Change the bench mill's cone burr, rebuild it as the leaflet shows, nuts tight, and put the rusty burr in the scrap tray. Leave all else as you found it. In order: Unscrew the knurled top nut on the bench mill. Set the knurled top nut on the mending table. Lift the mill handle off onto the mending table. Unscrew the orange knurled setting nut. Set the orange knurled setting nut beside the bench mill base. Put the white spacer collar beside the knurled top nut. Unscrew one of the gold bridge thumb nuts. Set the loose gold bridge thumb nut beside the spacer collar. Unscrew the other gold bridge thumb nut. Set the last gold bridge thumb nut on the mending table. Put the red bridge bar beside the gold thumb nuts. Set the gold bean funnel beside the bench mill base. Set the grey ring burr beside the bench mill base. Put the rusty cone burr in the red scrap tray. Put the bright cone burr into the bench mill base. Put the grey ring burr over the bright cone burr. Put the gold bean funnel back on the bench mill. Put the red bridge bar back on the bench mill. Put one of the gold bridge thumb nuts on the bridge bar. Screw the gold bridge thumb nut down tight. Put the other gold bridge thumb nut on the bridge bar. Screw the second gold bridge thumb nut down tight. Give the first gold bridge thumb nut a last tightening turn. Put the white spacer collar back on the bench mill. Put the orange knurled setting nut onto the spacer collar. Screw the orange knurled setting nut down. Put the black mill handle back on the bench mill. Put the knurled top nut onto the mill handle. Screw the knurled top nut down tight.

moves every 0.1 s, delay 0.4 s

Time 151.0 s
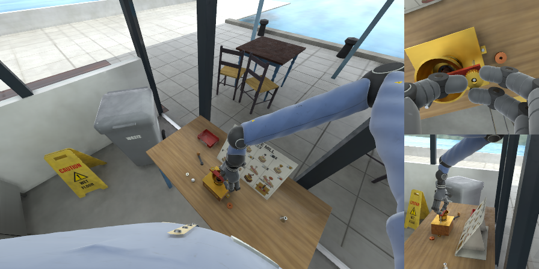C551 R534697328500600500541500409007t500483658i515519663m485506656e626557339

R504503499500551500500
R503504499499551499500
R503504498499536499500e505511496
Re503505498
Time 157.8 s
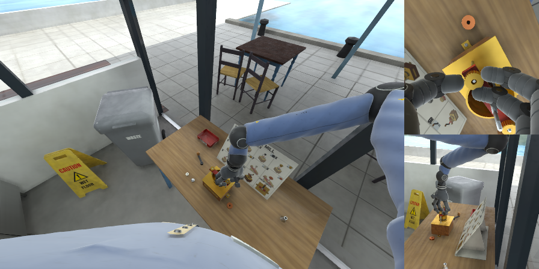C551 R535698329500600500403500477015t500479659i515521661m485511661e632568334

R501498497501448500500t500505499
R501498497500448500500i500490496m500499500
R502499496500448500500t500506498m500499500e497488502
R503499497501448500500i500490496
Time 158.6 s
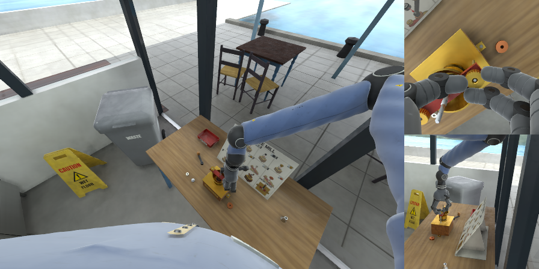C551 R534697328500600500512500401005t500483658i515521661m485499655e627559338

hold
Rt500508497i500490496m500503503
R502498499500500500500
Rt500504498i500495497m500502501
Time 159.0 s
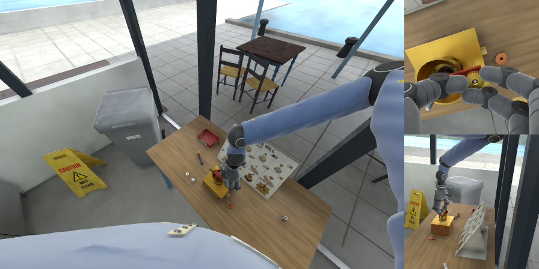C551 R534696328500600500541500409002t500484658i515519662m485497654e626556339

R501499498500501500500t500500499i500500499m500500499
Rt500498499i500502499m500502499
R501499498500501500500t500497499i500503499m500503500
R500499499500502500500t500497500i500504500m500505501
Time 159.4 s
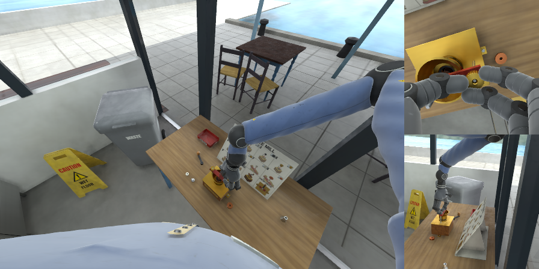C551 R534696328500600500541500409001t500484658i515519662m485498655e627556339

Rt500493501i500506500m500514503
R501498500500502499500t500491501i500506499m500526505
R501499500t500495501i500501499m500527506
R501500500500510500500t500499500m500527505
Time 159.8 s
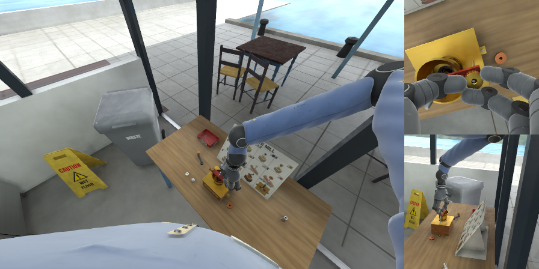C551 R534696328499600500540500408006t500481657i515521661m485497653e627556339

R500500500500529500500i500498499m500512503e508505496
R500500499500544500500m500499501
R498500499500550500500m500493500
R499501499500551500500i500499500m500494500e510511494
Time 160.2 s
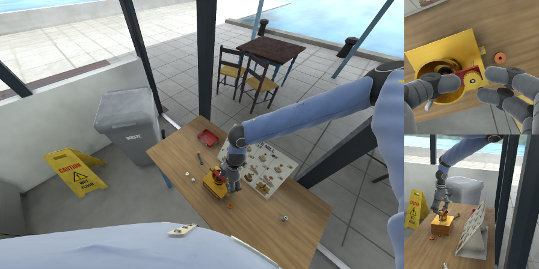C551 R534696328500600500537500407028t500474659i515526661m485522658e626556339

R499500499499551500500
R499500499499551500500
R500501499499550499500e507511495
R500501499500550499500
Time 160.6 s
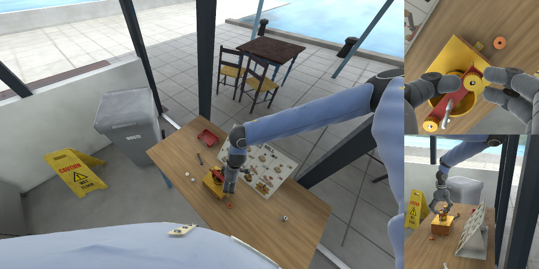C551 R534697328500600500475500403028t500475658i515524660m485525660e629561337

R499500498500551500500
R499500498500551500500e508512493
R499501498499548500500
R498500499499532500500
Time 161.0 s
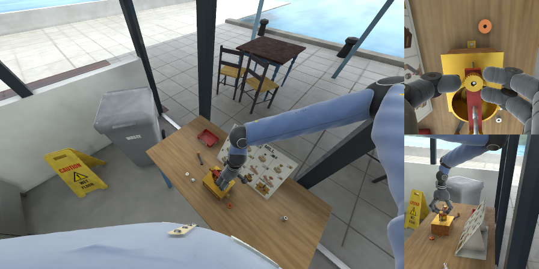C551 R535697328500600500417500445027t500475658i515524660m485524660e631565335

R499500499500513500500
hold
hold
hold
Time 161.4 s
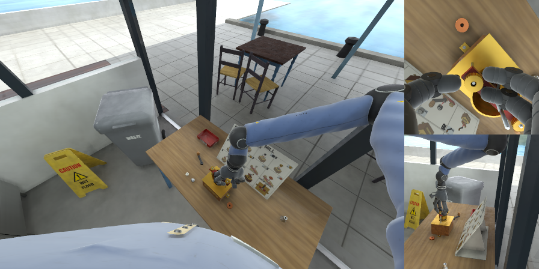C551 R535698328500600500401500512027t500475658i515524660m485524660e633570333

hold
hold
R498498499
hold
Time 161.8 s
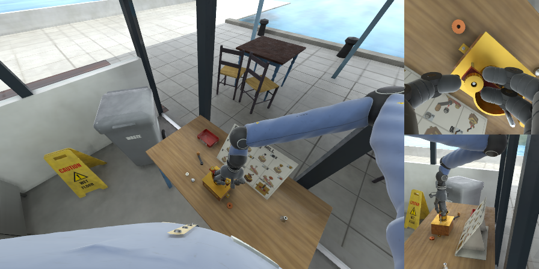C551 R535698328500600500401500517027t500475658i515524660m485524660e633571333

R498499500
hold
hold
Rt500504500i500495500m500495500
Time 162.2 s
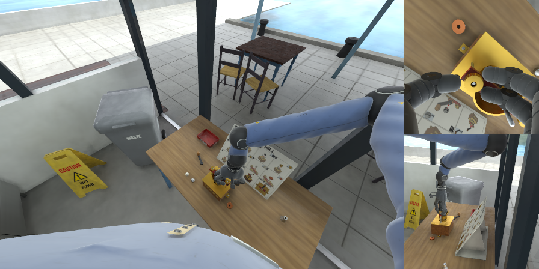C551 R535698328499600500401499517027t500475658i515524660m485524660e633571333

R499499499500499499500
Ri500495500m500495500
R498499499500498500500t500503500i500495500m500495500
Rt500503500i500495500m500495500e504498498
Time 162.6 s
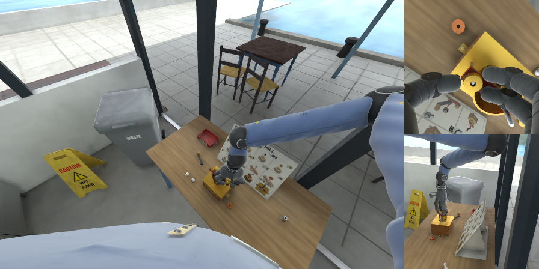C551 R534698328500600500401500517026t500475658i515523660m485524660e633571333

R499499499500499500500t500498500i500500499m500495500
R499499500500498500500t500500499i500499499m500499499
Rt500504498i500497498m500498498
R499499499500499500500t500506497i500495498m500497497
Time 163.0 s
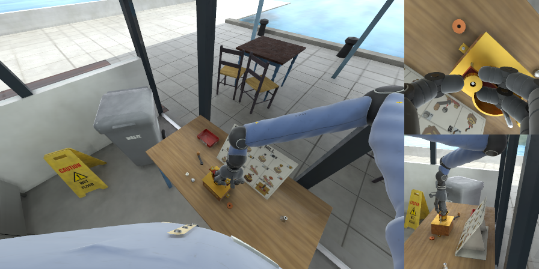C551 R534698328500600500401500514016t500479659i515517660m485517660e633571333

R499499499500496500500m500497498
R499499499501479500500t500505498i500494498m500495499
R499498500501460500500t500505498e499492501
R499498500501451499500t500506498i500494498m500495498
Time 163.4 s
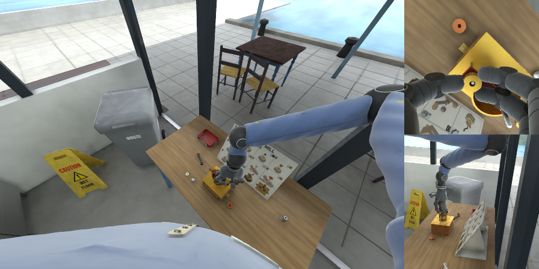C551 R534698328500600500401500513014t500479658i515517660m485515659e633570333

R498498500500450500500e498488503
R498499500500450500500
R498499500501449500500
R498499500501449500500e498489503
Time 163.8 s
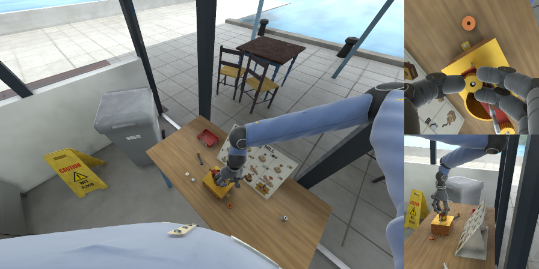C551 R534698328500600500403500474012t500481658i515515660m485515660e632569334

R498498500501450500500
R498498500500450500500
R498499499500450500500e497491502
R498499499501450500500
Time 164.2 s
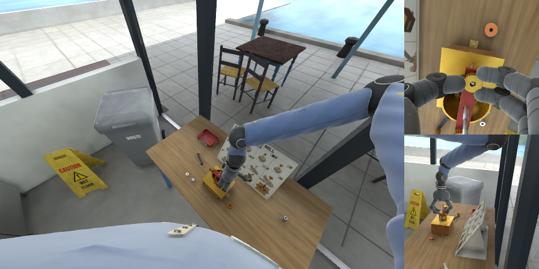C551 R534698328500600500446500416012t500481658i515515660m485514659e630564336

R498497500501460500500
R498494500500480500500
R499494499500495500500e502493499
hold
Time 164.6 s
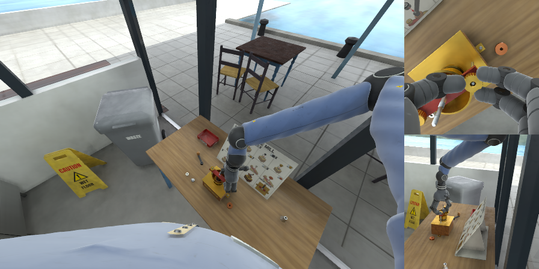C551 R534698328500600500516500401012t500481658i515515660m485515659e627560338

hold
R499499500
hold
hold
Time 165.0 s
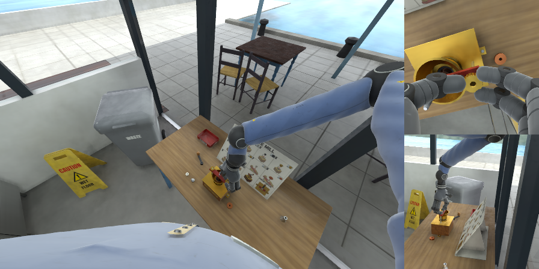C551 R534697328500600500542500409012t500481658i515515660m485515659e626557339

R499493499
R499485499
R499475500
R497468501500501500500
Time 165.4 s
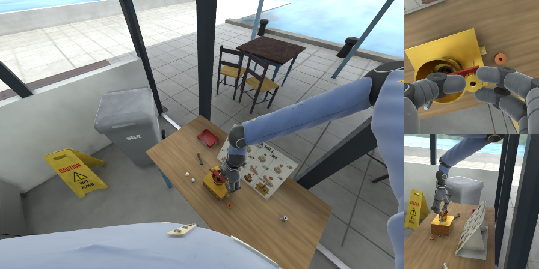C551 R534697328500600500541500409012t500481658i515515660m485515659e626556339

R488465505500509500500e495473502
R479467512499519499500
R464481521499526499500
R453499528499529500500i500494496
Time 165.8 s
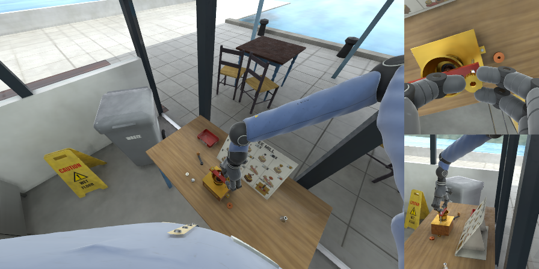C551 R534689328500600500541500409012t500481658i515515660m485515659e627552338

R449513531499527500500e457519521
R450519531500524500500e458522519
R451523530501522500500e458527517
R453525528501521500500e458531514
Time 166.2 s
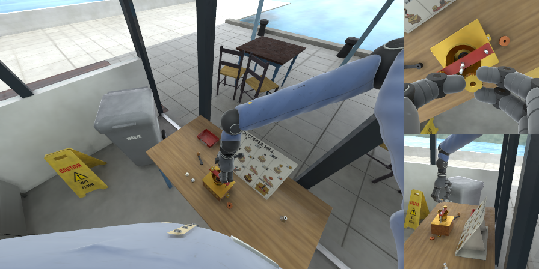C551 R523680335500600500514500401012t500481658i515515660m485515659e620544342

R454528528501520500500e461534511
R455531528501519500500e459535509
R457534527501519500500e462537506
R458537525501520500500e461538504
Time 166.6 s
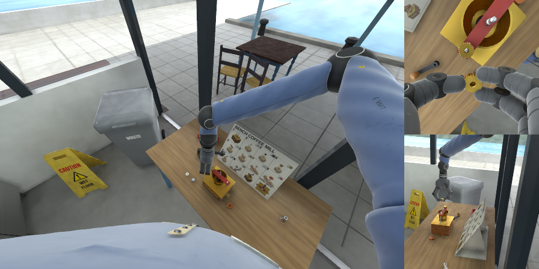C551 R504688348500600499478499402012t500481658i515515659m485515659e601552350

R460539524501520501500e463539501
R462542523501520501500e464541498
R468544520502516500500e466539496
R474545516502511500500e469538494
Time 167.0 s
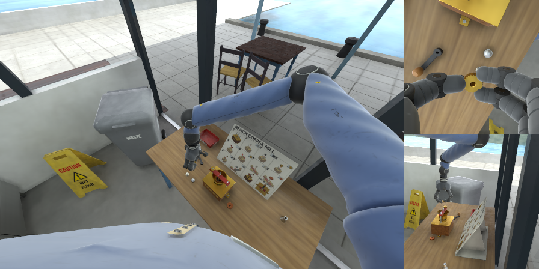C551 R486702360501600499452499413012t500481658i515515659m485515659e583567355

R483542510502506500500e477534493
R491538505e485528493
R497533502e491521494
R500527500
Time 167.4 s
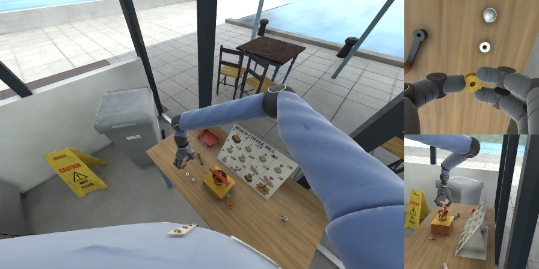C551 R471719369500600499431499428012t500481658i515515659m485515659e567582355

R501518499
R501512498
hold
hold
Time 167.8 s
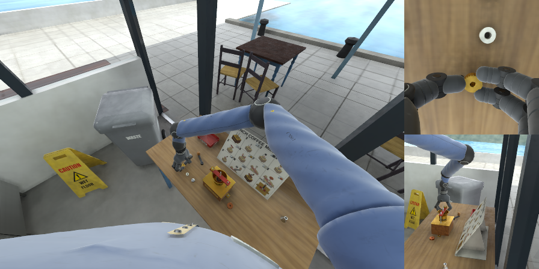C551 R467735372500600499428500430012t500481658i515515659m485515659e558594352

R500499499
hold
hold
hold
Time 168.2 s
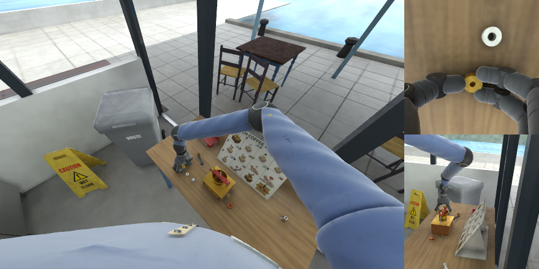C551 R467739372500600500428500430012t500481658i515515659m485515659e557598351

R500499500
hold
hold
R500499499
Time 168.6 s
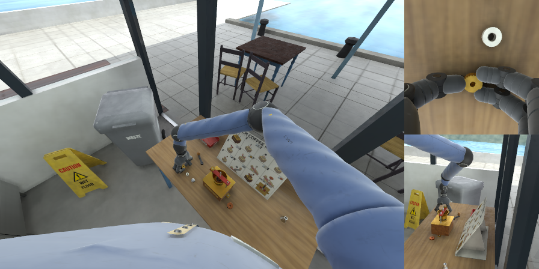C551 R467740372500600500428500430012t500481658i515515659m485515659e558598351

hold
hold
hold
R500500499
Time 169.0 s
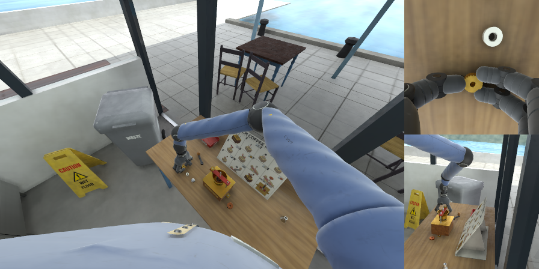C551 R467740372500600500428500430012t500481658i515515659m485514659e558598351

R500502499
R500503499
R500498499
hold
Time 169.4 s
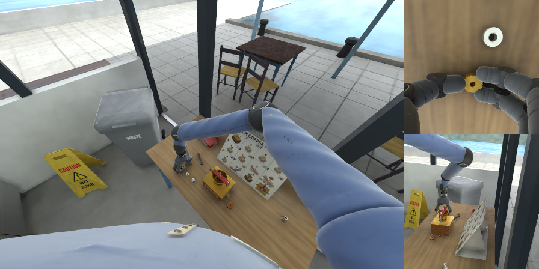C551 R468740372500600500428500430012t500481658i515515659m485514659e558598351

hold
Ri500495498m500496499
hold
hold
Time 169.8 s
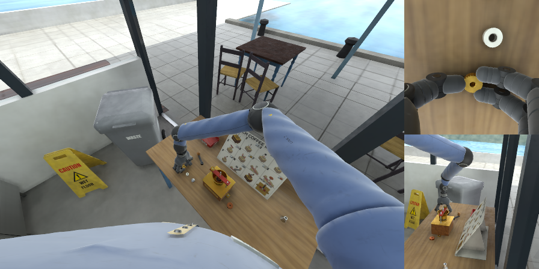C551 R468739372500600500428500430012t500481658i515515659m485514659e558598351

Rt500503499i500497499m500498499
Rt500500499i500499500m500500499
R500498499t500498500i500501500m500501500
Rt500497500i500503500m500503500
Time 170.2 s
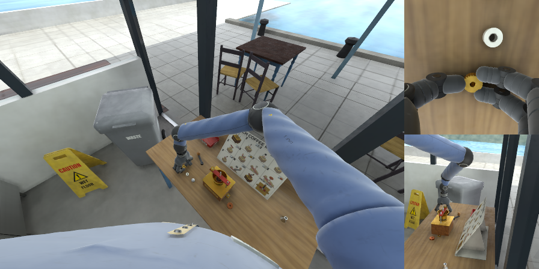C551 R468739372500600500428500430012t500481658i515515659m485514660e558598351

R499497500t500497500i500504499m500504500
R499496500t500495500i500506500m500507500
R500493499t500497500m500506500
R500488499t500499500i500504501
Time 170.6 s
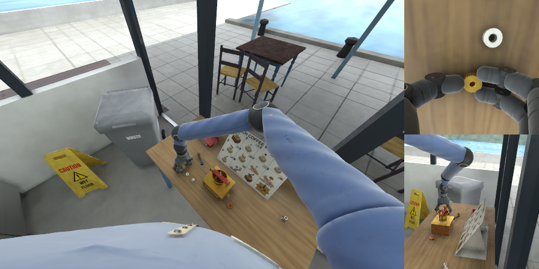C551 R468739372500600500428500430015t500479658i515516660m485516660e558598351

R500477500
R501466499500502500500
R508457495499511500500
R517452490499522500500e530479504
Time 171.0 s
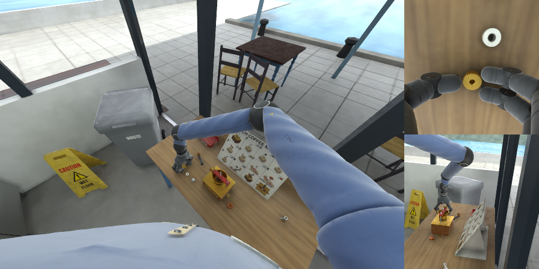C551 R468737372500600500428500430025t500474658i515522659m485522660e558597351

R528449486499528500500
R535449482499530500500
R541451479499530499500
R543454478499529499500
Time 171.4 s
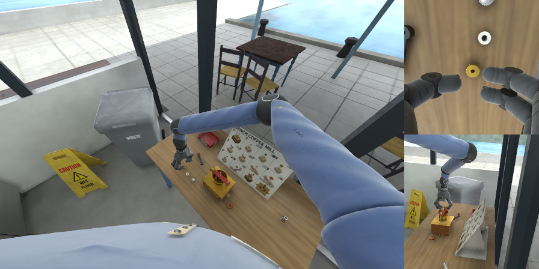C551 R470723371500600500421500438026t500475658i515523660m485523660e564591353

R545458477498528499500e551481491
R547461475498529499500e551477489
R548465475498532499500e547463490
R547471475498533499500e545465488
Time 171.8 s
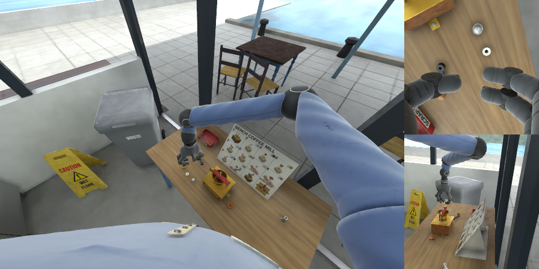C551 R485702363500600501403500476026t500475658i515523660m485523660e583582352

R541489478498528499500e538473488
R532509482498520500500e526488489
R518525490499511500500e513504493
R506531495e503518496
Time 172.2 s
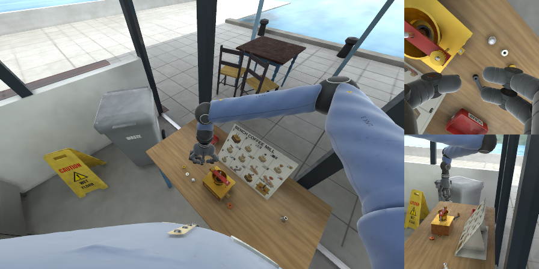C551 R504687354499600501402499520026t500475658i515523660m485523660e604572348

R500527498e500521497
R499518500
R499508499
hold
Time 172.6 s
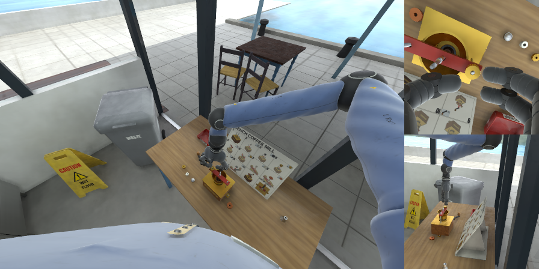C551 R515692348499600500410499544026t500475658i515523660m485523660e615565344

hold
hold
hold
hold
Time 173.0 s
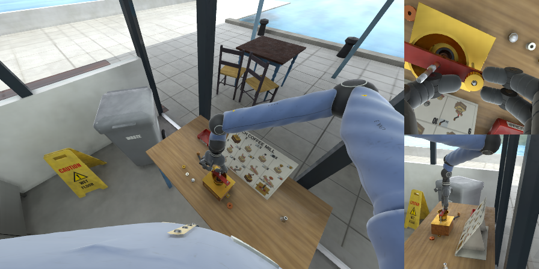C551 R516699347499600500410500543026t500475658i515523660m485523660e615572343

hold
R498499500
hold
R498499499
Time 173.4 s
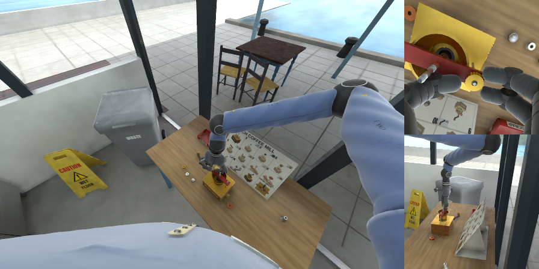C551 R516698348499600500410499543026t500475658i515523660m485523660e615572344

hold
hold
Rt500506500i500495500m500495500
R499499500500499499500
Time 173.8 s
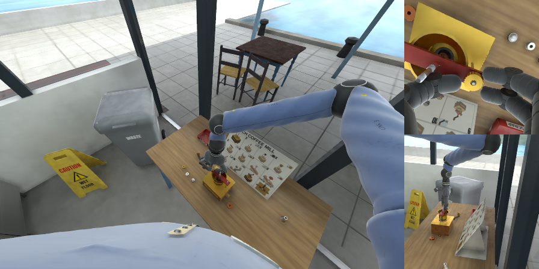C551 R515698348499600500410499543026t500475658i515523660m485523660e614572344

Ri500495500m500495500
R498499499500498500500t500503500i500495500m500495500
Rt500498500i500495500m500495500
R499499499500499500500i500495500m500495500
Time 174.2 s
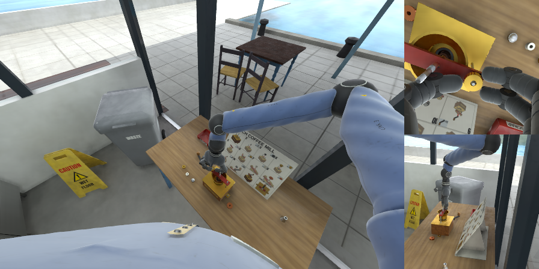C551 R515698348500600500410500543021t500478658i515521660m485521660e614572344

R499499500500499500500t500501499i500499499m500499499
R499500500500495500500t500506498i500497498m500497498
R500500499500478500500t500509496i500494496m500495496
R499499500501461500500t500509496i500493496m500494497e497488503
